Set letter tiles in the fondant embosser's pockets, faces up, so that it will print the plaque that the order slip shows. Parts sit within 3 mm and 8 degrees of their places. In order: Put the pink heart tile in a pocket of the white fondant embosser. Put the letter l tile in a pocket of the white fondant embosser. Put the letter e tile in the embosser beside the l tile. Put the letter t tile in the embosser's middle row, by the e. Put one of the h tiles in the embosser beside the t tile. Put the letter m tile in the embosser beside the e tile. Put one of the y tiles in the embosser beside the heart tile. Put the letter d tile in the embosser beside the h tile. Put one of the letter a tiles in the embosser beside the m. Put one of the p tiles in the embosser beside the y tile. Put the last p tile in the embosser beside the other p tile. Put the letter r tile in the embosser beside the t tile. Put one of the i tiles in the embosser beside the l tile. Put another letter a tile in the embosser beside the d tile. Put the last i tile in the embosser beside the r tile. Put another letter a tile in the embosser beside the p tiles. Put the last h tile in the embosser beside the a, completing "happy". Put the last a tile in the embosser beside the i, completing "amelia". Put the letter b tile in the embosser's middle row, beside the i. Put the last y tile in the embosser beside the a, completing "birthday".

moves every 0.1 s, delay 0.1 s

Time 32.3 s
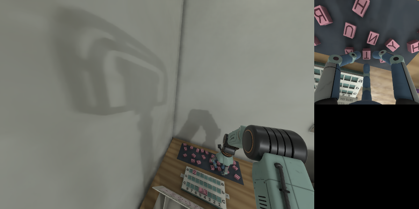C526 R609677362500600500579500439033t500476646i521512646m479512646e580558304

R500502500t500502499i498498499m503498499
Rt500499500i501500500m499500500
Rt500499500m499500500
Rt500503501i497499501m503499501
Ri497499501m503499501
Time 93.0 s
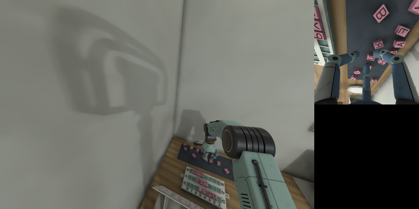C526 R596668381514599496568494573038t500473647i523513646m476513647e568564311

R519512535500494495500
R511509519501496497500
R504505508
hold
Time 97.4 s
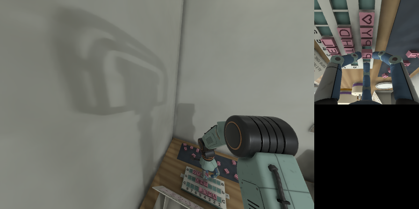C526 R582671348521597490582488556026t500478646i519512646m484509645e559544298

R500506500501499500500
R500506500
R500505500
R500505500
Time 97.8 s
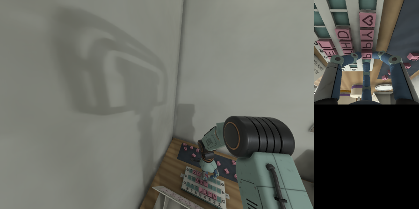C526 R582673348521597491581488557025t500478647i519512646m485509645e559546299

R500504500
R500503500
hold
hold
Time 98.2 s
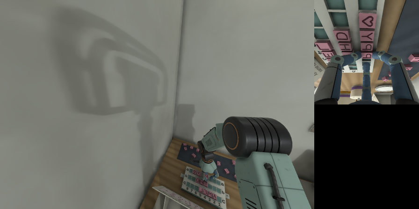C526 R582674348521597491581488557025t500478646i519512646m485509645e559546300

Rt500501499i499498499
Rt500499500i499500500
Rt500498500i502501500m498501500
Rt500495500i504502500m496502500
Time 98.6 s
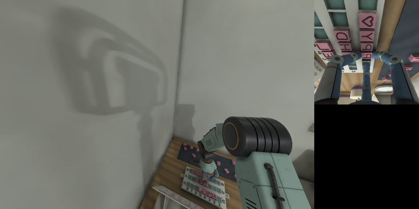C526 R582675348521597491581488557026t500478646i519513647m485509645e559546300

hold
Rm497502500
Rt500497501i502501500
Rt500497501
hold
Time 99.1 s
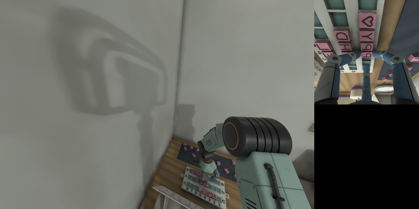C526 R582674348521597491581488557035t500474646i523514646m480511645e559546300

R500500499t500497501
R500498499
R500496500t500497501i499499500
R500492500
R500488500t500501500
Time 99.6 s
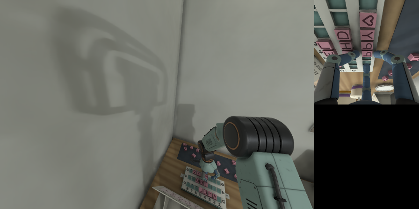C526 R582673348521597491581488557036t500472647i523514646m480511645e559546299

R502487507500497501500m498501501
R506490518501492503500i501500500m497502501
R512494534501486505500m497502501
R518497550501480508500
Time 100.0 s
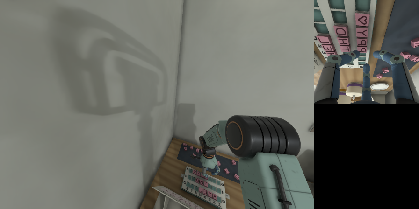C526 R584668353518598494576490564037t500473647i523514646m478512646e560544298

R520501560502475510500
R521507563502474510500
R519511555501477509500
R514514541500483507500
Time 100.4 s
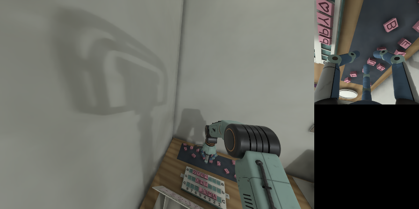C526 R592670379505600499550498587038t500473647i524514646m477513646e568558307

R508512525501489504500
hold
R500501502
hold
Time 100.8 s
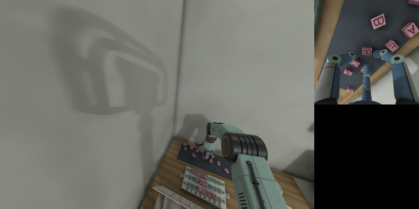C526 R595673388500600500538500593038t500473647i524514646m477513646e572572314

R500500500500500500500
hold
hold
R500504500
R501509500
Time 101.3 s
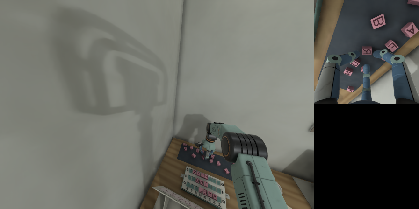C526 R595673388500600500538500593038t500473647i524514646m477513646e572572314

R501511500
R500510500
R500506500
hold
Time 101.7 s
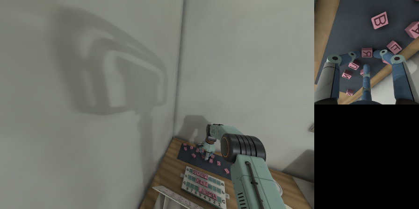C526 R595677388500600500538500592038t500473647i524514646m477513646e573575315

hold
hold
Rt500505500i496498500m503498500
hold
Rt500505500i496498500m503498500
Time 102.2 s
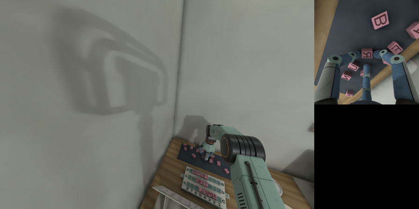C526 R595678388500600500538500592034t500475647i522513646m478512646e573575315

Rt500502499i498498499
Rt500503499i497498499m503498499
Rt500503499i496497499m503498499
hold
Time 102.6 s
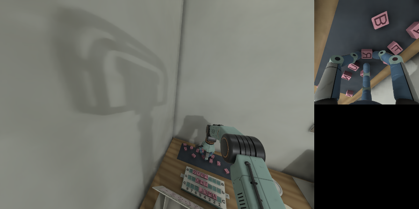C526 R595678388500600500538500592028t500478646i520512646m481511646e573575315

Ri497497499
hold
hold
R500498500
R500495500
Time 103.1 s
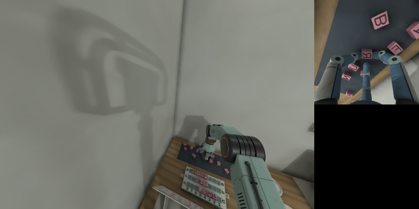C526 R595678388500600500538500592027t500478646i519512647m483510645e573575315

R500490500
R500486500
R499483495500502500500
R497482485500505500500
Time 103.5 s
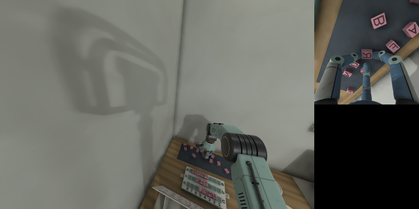C526 R595674388500600500538500593027t500478646i519512647m483510645e572573314

R493484468500510500500
R489488451500515500500
R487493439499519500500
R486497433499522500500
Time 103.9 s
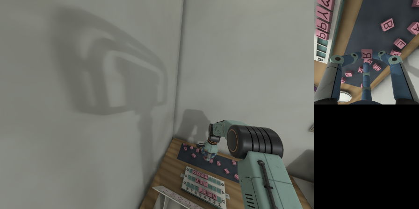C526 R592667375500600501551499586027t500478646i519512647m483510645e570557306

R485502433499522500500
R485507434499521501500
R487509444499518501500i498496499
R491509460499513500500
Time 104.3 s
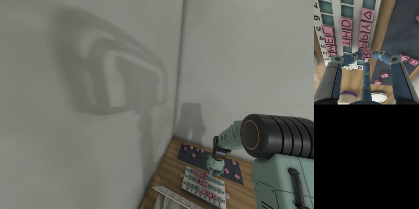C526 R586668346500600501575499566027t500478646i519512647m483509645e566540293

R495506478499507500500
R498503491499503500500
hold
hold
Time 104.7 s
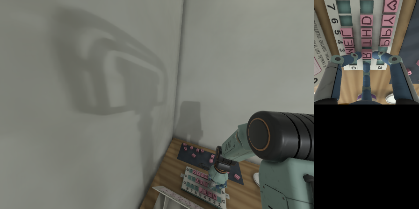C526 R583671335500600500583500555027t500478647i520512647m483509645e565537289

hold
R500503501500499500500
R500505500501498500500
R500506500
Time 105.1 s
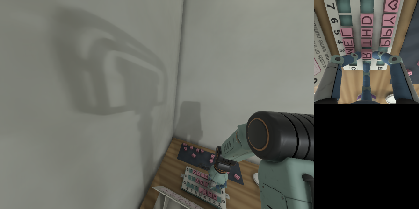C526 R583672335500600500583500556027t500478647i520512647m483509645e565537290

R500506500
R500506500
R500506500
R500504500
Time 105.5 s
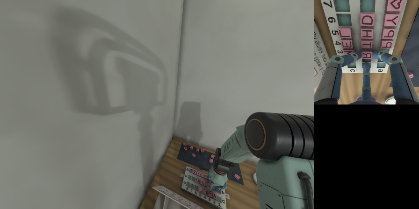C526 R583674335500600501582499557027t500478647i520512647m483509645e566538291

R500503500
R500502500
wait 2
Rt500501500i499498499
Rt500501500i499500500
Rt500498500i502501500m498501500
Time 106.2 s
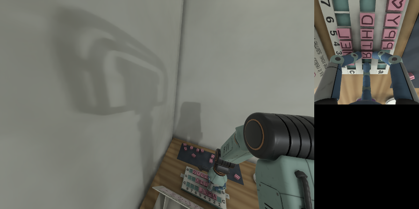C526 R583675335500600501582499557027t500478647i520512647m483509645e566539292

Rt500495500i504502500m496502500
hold
hold
Rt500498500
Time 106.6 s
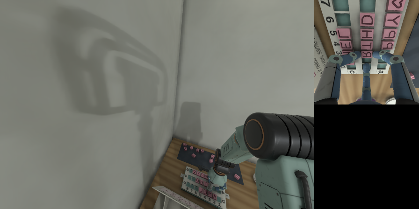C526 R583675335500600501582499557033t500475646i522513647m480511645e566539292

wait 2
R500500500t500499500
R500498500
R500495500
R500491500m499501501
